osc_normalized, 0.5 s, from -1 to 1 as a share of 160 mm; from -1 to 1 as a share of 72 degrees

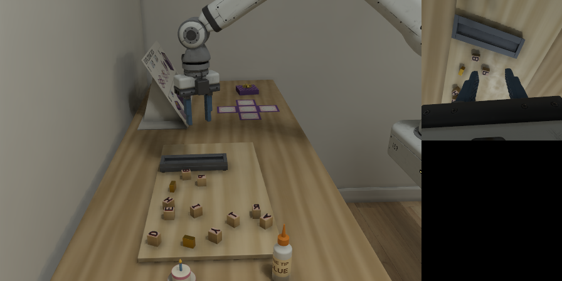R 687 -94 181, -1 0 -100, -91 -42 1, 44. Base. Camera 644 884 543, 1 -92 -40, -100 0 -2

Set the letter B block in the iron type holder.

[0.190, 0.129, -0.536, -0.003, -0.002, -0.157, 0.20, 0.000, 0.000, 0.000]
